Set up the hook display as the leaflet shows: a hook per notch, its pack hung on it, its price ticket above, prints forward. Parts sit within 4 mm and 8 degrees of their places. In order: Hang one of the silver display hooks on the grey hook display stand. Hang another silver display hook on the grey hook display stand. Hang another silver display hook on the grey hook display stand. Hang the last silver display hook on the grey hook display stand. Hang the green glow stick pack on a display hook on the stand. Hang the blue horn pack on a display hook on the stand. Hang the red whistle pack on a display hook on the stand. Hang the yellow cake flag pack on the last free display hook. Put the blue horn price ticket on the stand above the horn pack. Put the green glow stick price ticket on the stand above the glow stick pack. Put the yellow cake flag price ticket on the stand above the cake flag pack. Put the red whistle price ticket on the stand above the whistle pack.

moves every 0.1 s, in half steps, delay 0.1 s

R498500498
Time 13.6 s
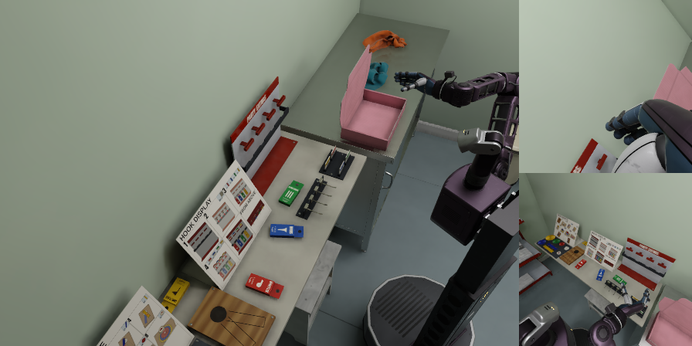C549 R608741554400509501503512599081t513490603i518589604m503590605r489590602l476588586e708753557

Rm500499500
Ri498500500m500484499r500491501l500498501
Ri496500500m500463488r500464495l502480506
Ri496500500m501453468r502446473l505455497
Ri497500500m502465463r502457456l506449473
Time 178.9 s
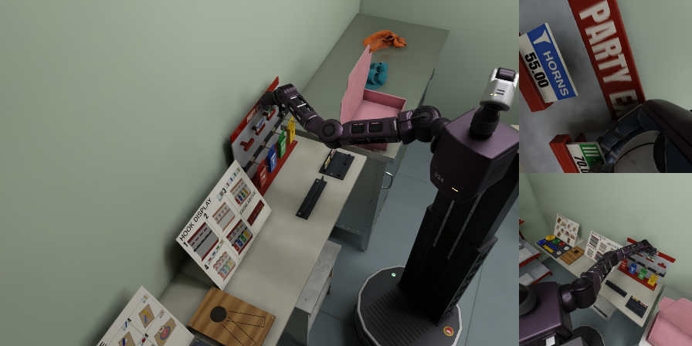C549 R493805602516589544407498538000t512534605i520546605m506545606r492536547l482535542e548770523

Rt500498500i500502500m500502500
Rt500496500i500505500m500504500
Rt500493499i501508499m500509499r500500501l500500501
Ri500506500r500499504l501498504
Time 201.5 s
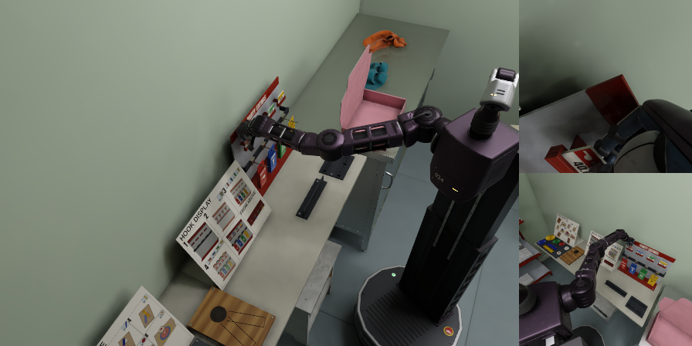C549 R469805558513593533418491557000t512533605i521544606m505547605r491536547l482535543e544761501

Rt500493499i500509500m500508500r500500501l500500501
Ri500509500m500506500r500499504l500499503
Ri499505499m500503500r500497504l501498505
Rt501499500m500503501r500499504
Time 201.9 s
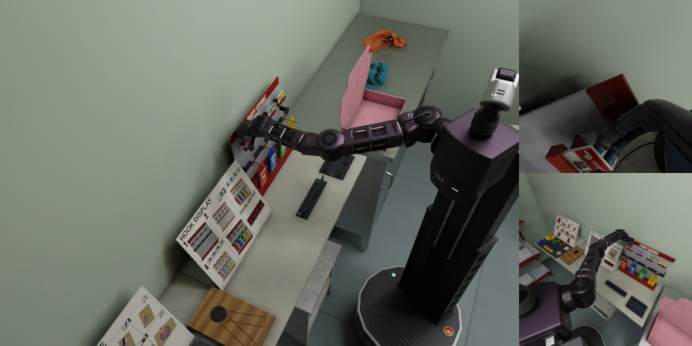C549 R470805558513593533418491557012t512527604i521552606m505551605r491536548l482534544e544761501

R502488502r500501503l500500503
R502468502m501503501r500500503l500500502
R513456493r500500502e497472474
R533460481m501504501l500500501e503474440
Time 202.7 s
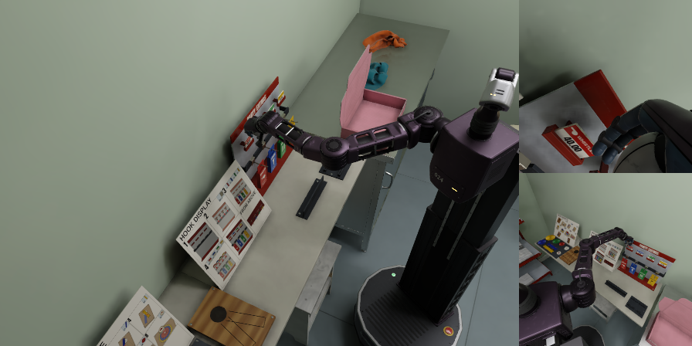C549 R480797553513594533418491557015t513526604i520553605m506554606r491534555l482533550e546756483

R595500453t500470500i500532500m500532500
R587500457t500475499m500526500
R574498463t500483498e536492442
R556498473i500505498m500506499e525478461
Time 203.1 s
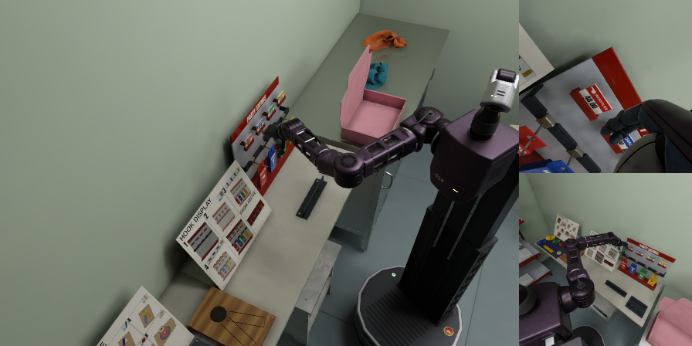C549 R498797543512593533418491556074t513497605i520585606m506584606r492534555l482533550e554754464

R535500483e514470477
R517500493m500501500e505486493
Re502496498
Ri500503499
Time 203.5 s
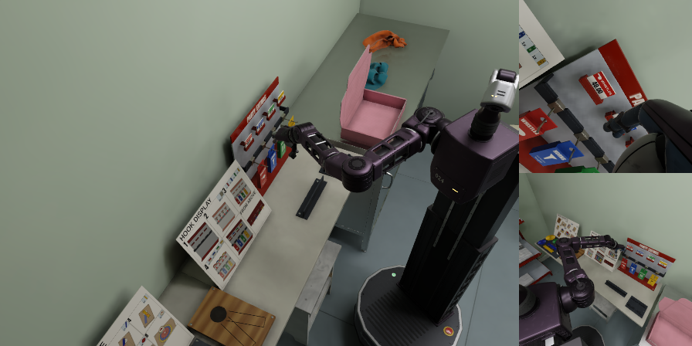C549 R506797539513593533418491557081t513489603i520586605m506589605r492534555l482533550e558750458

R504500499
hold
hold
hold
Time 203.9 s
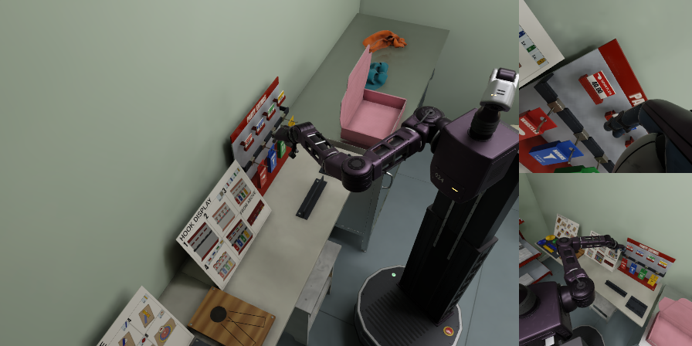C549 R506797539513593533418491557081t513489603i520588605m506590605r492534555l482533550e558750458

hold
hold
hold
hold
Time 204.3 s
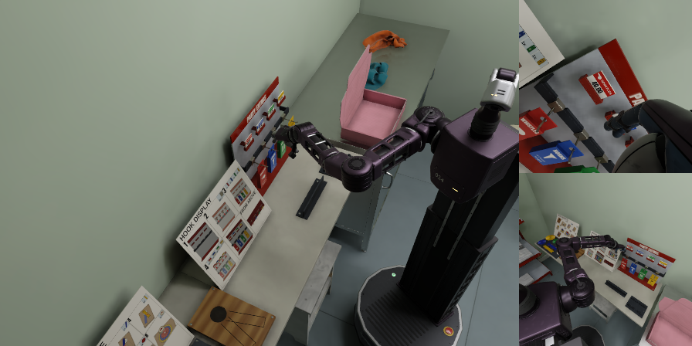C549 R506797539513593533418491557081t513489603i520588605m506590605r492534555l482533550e558750458

hold
hold
hold
hold
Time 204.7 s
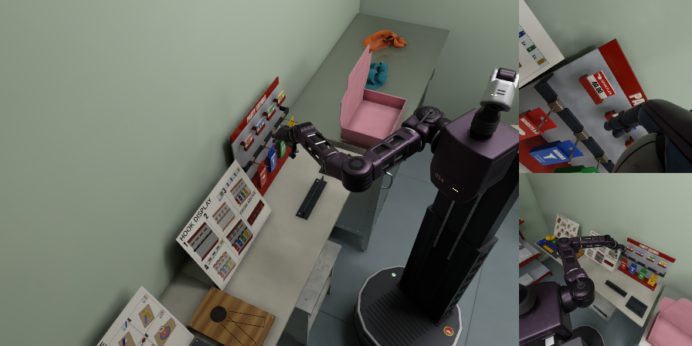C549 R506797539513593533418491557081t513489603i520588605m506590605r492534555l482533550e558750458

done
